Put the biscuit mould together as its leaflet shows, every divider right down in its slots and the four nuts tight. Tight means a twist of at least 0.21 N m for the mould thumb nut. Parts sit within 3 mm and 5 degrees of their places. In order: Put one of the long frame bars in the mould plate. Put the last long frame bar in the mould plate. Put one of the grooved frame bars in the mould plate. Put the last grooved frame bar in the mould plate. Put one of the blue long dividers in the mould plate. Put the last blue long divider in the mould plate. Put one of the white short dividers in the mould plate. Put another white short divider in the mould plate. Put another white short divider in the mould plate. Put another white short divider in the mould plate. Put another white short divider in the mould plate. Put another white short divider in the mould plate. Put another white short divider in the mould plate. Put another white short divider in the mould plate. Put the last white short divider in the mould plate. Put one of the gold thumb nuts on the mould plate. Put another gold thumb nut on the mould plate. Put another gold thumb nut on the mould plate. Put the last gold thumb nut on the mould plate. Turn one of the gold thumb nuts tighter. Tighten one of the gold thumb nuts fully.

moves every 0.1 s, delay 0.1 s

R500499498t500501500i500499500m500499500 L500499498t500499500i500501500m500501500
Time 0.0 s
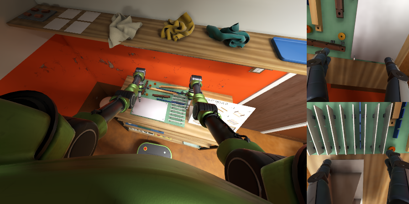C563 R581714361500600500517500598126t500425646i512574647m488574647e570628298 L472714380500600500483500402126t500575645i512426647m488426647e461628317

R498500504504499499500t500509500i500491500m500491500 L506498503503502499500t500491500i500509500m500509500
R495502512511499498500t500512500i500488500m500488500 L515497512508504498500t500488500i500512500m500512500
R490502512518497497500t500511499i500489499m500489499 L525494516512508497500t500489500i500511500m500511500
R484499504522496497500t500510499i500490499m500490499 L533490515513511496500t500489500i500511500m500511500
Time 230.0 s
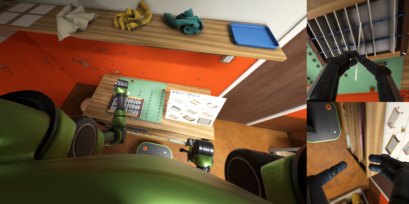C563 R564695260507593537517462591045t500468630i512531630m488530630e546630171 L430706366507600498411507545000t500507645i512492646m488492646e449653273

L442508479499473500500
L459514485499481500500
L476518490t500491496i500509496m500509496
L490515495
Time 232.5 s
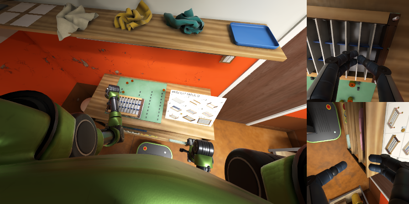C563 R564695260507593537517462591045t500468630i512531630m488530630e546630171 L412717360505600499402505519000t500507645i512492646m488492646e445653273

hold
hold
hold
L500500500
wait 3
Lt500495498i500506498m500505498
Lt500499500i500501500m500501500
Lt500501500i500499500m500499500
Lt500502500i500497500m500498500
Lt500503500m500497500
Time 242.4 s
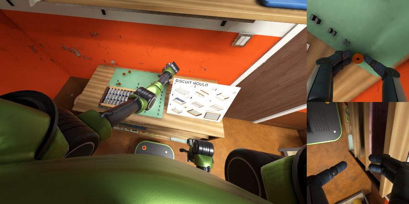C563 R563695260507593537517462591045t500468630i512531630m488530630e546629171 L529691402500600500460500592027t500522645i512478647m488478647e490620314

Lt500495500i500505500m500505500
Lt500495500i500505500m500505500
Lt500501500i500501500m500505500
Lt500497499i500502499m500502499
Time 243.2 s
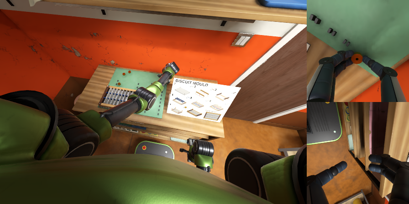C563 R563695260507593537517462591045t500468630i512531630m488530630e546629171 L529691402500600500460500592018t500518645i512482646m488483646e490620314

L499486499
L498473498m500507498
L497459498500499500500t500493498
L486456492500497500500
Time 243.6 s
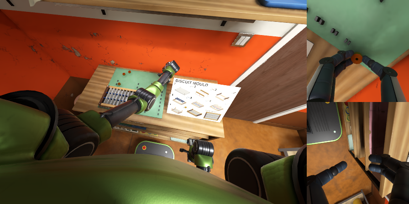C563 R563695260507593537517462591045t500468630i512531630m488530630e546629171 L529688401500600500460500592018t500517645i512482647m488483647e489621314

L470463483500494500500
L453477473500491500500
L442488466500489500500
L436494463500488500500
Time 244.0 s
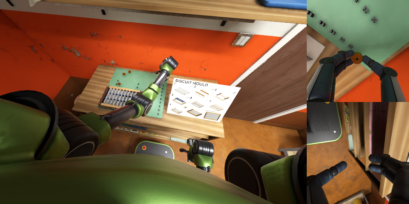C563 R563695260507593537517462591045t500468630i512531630m488530630e546629171 L520676397500600501454499589018t500518645i512483647m488483647e484628309

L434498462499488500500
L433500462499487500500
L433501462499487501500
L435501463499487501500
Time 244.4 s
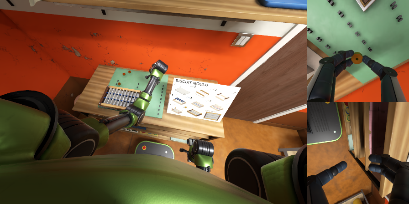C563 R563695260507593537517462591045t500468630i512531630m488530630e546629171 L504675387501600501445500583018t500518645i512483647m488483647e474640298

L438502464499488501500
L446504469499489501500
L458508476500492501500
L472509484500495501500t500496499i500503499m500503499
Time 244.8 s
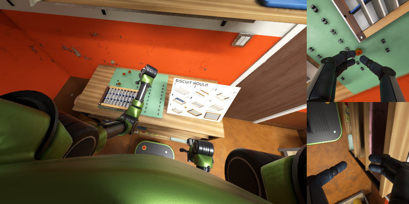C563 R564695260507593537517462591045t500468630i512531630m488530630e546630171 L483676376500600500434500575007t500512643i512488645m488488645e464647288

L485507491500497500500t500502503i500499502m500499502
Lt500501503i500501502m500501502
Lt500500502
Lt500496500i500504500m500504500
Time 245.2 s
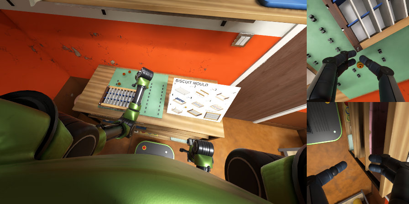C563 R564695260507593537517462591045t500468630i512531630m488530630e546630171 L478678373500600500431500572006t500512645i512488647m488489647e461649283

Lt500499500i500499500m500499500
L500494499t500512500i500489500m500489500
L500486499t500517500i500484500m500484500
L500479499
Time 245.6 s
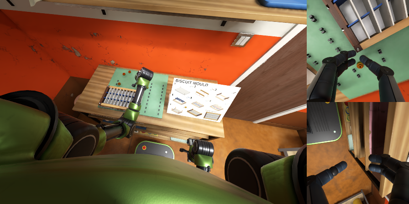C563 R564695260507593537517462591045t500468630i512531630m488530630e546630171 L478678373500600500431500572014t500516645i512485647m488485647e461649283

L500477499
L500481499
hold
hold
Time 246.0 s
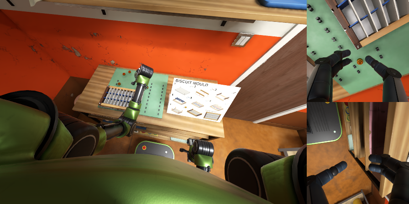C563 R563695260507593537517462591045t500468630i512531630m488530630e546630171 L478672373500600500431500572035t500526645i512475647m488475647e462648285

hold
hold
hold
B500504500
B500513500
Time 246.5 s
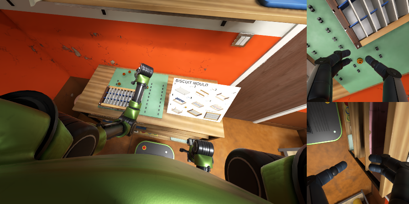C563 R563695260507593537517462591045t500468630i512531630m488530630e546630171 L478671373500600500431500572035t500526645i512474647m488475647e462648285

B500526500
B499539500
L494500500 B499549501
B499558501
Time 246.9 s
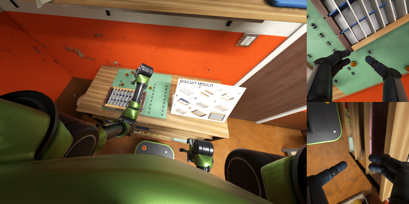C563 R562695260507593537517462591045t500468630i512531630m488530630e547630171 L476671373500600500431500572035t500526645i512474647m488475647e462648285

B499564501
B499568500
B499568500
B500567500
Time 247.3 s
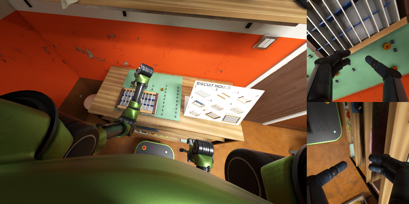C563 R563695260507593537517462591045t500468630i512531630m488530630e550630170 L478671373500600500431500572035t500526645i512474647m488475647e465648285

B499564501
B499558501
B499549500
B500539500
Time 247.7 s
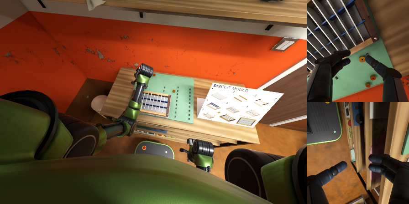C563 R564695260507593537516462591045t500468630i512531630m488530630e550629170 L478671373500600500431500572035t500526645i512474647m488475647e466648285

B500527500
B500514500
hold
hold
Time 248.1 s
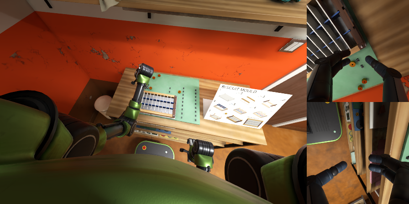C563 R565695260507593537517462591045t500468630i512531630m488530630e547629171 L479671372500600500431500572035t500526645i512474647m488475647e464648285

hold
hold
hold
hold
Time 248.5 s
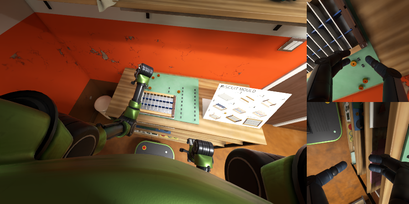C563 R563695260507593537517462591045t500468630i512531630m488530630e546630171 L477671373500600500431500572035t500526645i512474647m488475647e461648285

hold
hold
hold
Rt500498503i500502503m500503503
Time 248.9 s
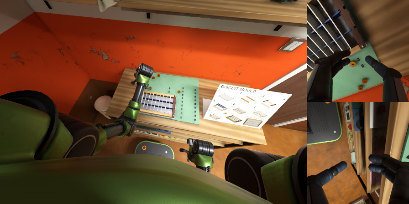C563 R563695260507593537517462591045t500468630i512531630m488530630e546630171 L478671373500600500431500572035t500526645i512474647m488475647e462648285

Rt500487511i500512511m500513511
Rt500472516i500528516m500528516
Rt500464512i500535513m500534513
Ri500529505m500528505
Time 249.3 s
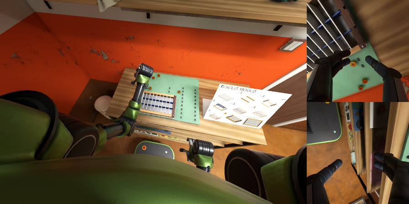C563 R564695260507593537517462591087t500448644i512551645m488552645e546630171 L478671373500600500431500572035t500526645i512474647m488475647e462648285

Rt500488501i500515500
Rt500493499i500506499m500506499
Rt500496499
Rt500498499i500499500m500499500
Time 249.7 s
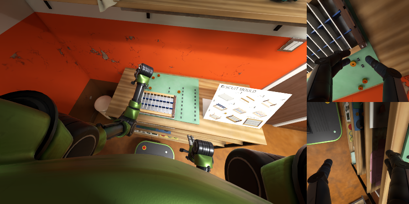C563 R563695260507593537517462591126t500426646i512574647m488573647e546630171 L478671373500600500431500572035t500526645i512474647m488475647e462648285

R500498506502498500500t500509500i500490500m500491500
R499495516504495500500t500512500i500488500m500488500
R499492527506492501500t500511500i500489500m500489500
R498489535508490501500t500511499i500489499m500489499
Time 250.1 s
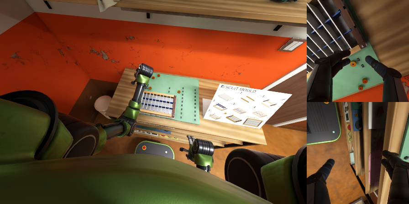C563 R563695263506592539514460591111t500435646i512563647m488563647e546630172 L478671373500600500431500572035t500526645i512474647m488475647e462648285

R498486541510488501500t500511500i500489500m500489500
R498484545511486500500t500511500i500489500m500489500
R497481549512484500500t500512500i500488500m500488500
R496479552513483500500t500511500i500488500m500488500
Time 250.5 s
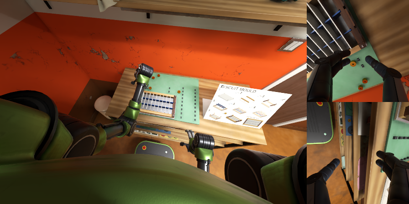C563 R563691275499587548503452587085t500448646i512550647m488550647e548635178 L478671373500600500431500572035t500526645i512474647m488475647e462648285

R495476555514481499500t500511500i500488500m500488500
R494474557515480499500t500512500i500489500m500489500
R492471558515478498500t500503500i500498500m500498500
R491469559515476497500t500507499i500495499m500495499
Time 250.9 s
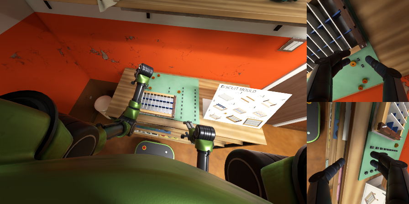C563 R561683292489580559486440579057t500462646i512536647m488536647e551642188 L478671373500600500431500572035t500526645i512474647m488475647e462648285

R490466561516474495500t500502500i500499500m500499500
R489464562516472494500t500506499i500495499m500495499
R487462563517469492500t500501500i500500501m500500501
R486461563517467490500t500504500i500497500m500497500
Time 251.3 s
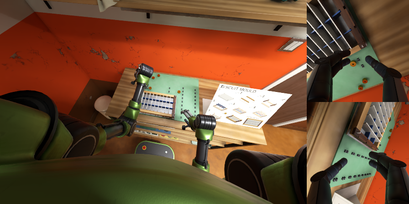C563 R557673312475570566464430561050t500467645i512533646m488533646e554649202 L478671372500600500431500572035t500526645i512474647m488475647e462648285

R485460564517465488500t500499500i500500501m500500501
R484460564516462485500i500499500
R484463564515460481500t500498500m500501500
R485467563514458478500
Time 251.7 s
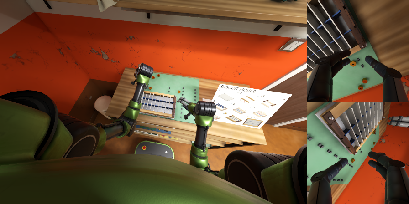C563 R552661331458563565437428529050t500467645i512533647m488533647e557654222 L478671372500600500431500572035t500526645i512474647m488475647e462648285

R487473561512458476500
R490480557510459474500
R493489553507460472500
R497498549504461470500
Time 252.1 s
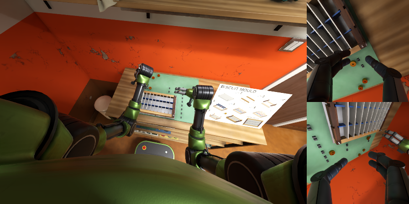C563 R548653350448568552417445488050t500466645i512533647m488533647e559654244 L478671372500600500431500572035t500526645i512474647m488475647e462648285

R500507544501463469500
R504514540499465469500
R507521535497467470500
R510526531495469471500
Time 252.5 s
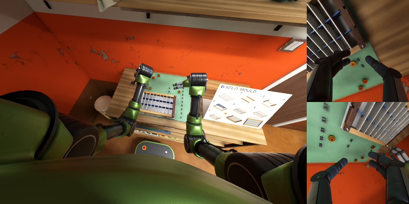C563 R548656363455583533416473453050t500466645i512533647m488533647e558650261 L478671372500600500431500572035t500526645i512474647m488475647e462648284

R512530525493471472500
R513532521492473473500
R513533516491475475500
R514533513491477477500
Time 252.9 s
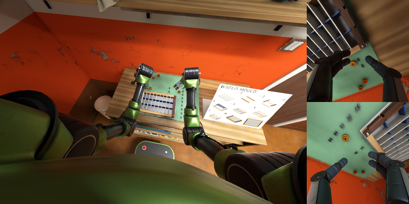C563 R552666371474595515429492430050t500466645i512533647m488533647e557647271 L478671372500600500431500572035t500526645i512474647m488475647e462648284

R513531509492479479500
R512529506492482482500
R510522504494486486500
R506514502496491491500
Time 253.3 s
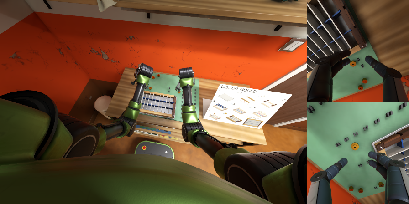C563 R557675374494600502445498416050t500466645i512533647m488533647e556645275 L478671372500600500431500572035t500526645i512474647m488475647e462648284

hold
R501503499
hold
hold
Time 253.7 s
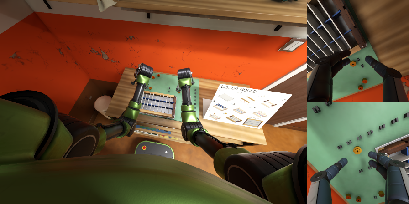C563 R558678374500600499450499413050t500466645i512533647m488533647e555644276 L478671372500600500431500572035t500526645i512474647m488475647e462648284

hold
Rt500502500i500498500
Rt500507500i500494500
hold
Rt500506500i500494500
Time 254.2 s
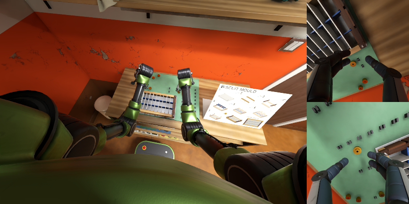C563 R558678374500600499450499413044t500470645i512530647m488533647e555644276 L478671372500600500431500572035t500526645i512474647m488475647e462648284

Ri500496500
hold
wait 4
R500507499
R500516499
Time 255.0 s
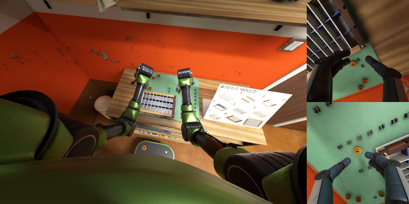C563 R558678374500600499450499413038t500474645i512525647m488533647e555644276 L478671372500600500431500572035t500526645i512474647m488475647e462648284

R500525499499500500500
R499529499
R499527500
R499524499
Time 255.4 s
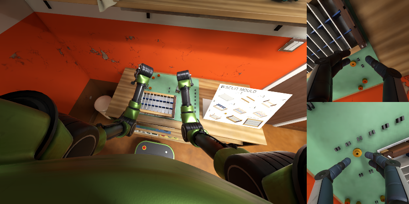C563 R558684375500600499450499413038t500474645i512525647m488533647e555645275 L478671372500600500431500572035t500526645i512474647m488475647e462648284

R500515499
R500508499
hold
hold
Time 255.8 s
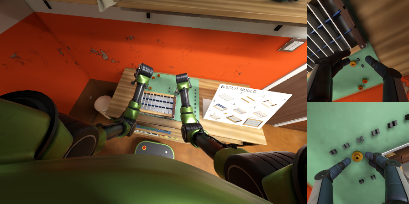C563 R558690375500600498450498413038t500474645i512525647m488533647e555645274 L478671372500600500431500572035t500526645i512474647m488475647e462648284

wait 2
R500500499
R500501499
R500502499
R500502499
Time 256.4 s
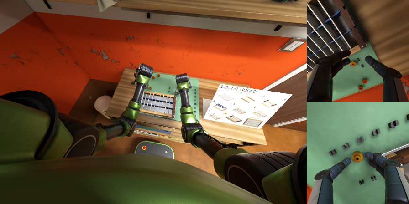C563 R558691375500600498450498413038t500474645i512525647m488533647e555645274 L478671372500600500431500572035t500526645i512474647m488475647e462648284

R500502499
hold
Rt500500501
R500502499t500499501
R500499499
Rt500498501
hold
Rt500498501
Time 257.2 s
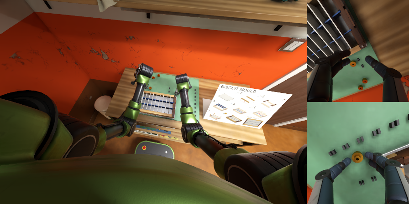C563 R558691375500600499450499413037t500475646i512525647m488533647e555645274 L478671372500600500431500572035t500526645i512474647m488475647e462648284

hold
Rt500497500
Rt500499499i500498500
Rt500504499i500497501
Rt500504502i500497501
Rt500503502i500497501
Ri500497501
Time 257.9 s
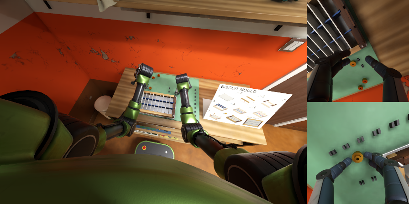C563 R558691375500600499450499413034t500476646i512522648m488533647e555645274 L478671372500600500431500572035t500526645i512474647m488475647e462648284

Ri500496501
Ri500496500
Ri500494500
Ri500494499
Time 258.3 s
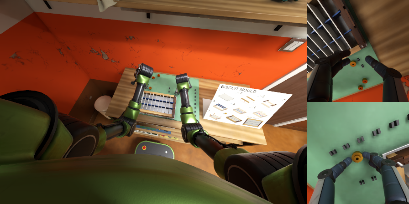C563 R558691375500600499450499413033t500477647i512519649m488533647e555645274 L478671372500600500431500572035t500526645i512474647m488475647e462648284

Ri500494499
Ri500493498
hold
hold
Ri500495499
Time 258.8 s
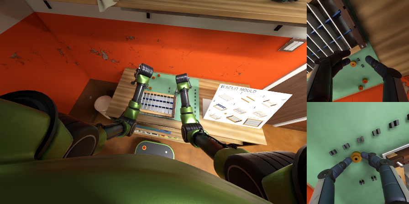C563 R558691375500600499450499413031t500476647i512515648m488533647e555645274 L478671372500600500431500572035t500526645i512474647m488475647e462648284

hold
hold
Rt500509498i500494497
Rt500519497i500482493
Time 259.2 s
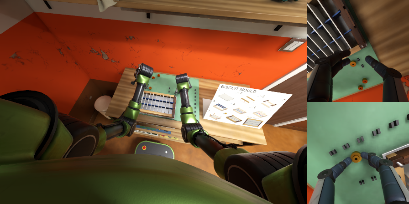C563 R558691375500600499450499413031t500476647i512515649m488533647e555645274 L478671372500600500431500572035t500526645i512474647m488475647e462648284

Ri500483493
Rt500516497i500482493
hold
Ri499481492
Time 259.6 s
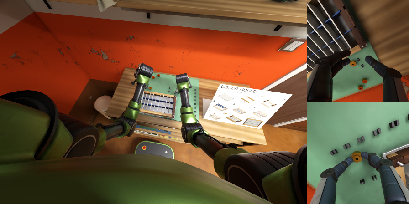C563 R558691375500600499450499413028t500479649i512515649m488533647e555645274 L478671372500600500431500572035t500526645i512474647m488475647e462648284

Ri499481492
Ri499481492
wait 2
R499501497
R499500497
R499497498
R500495498
R500492499
R500490499
R500490499
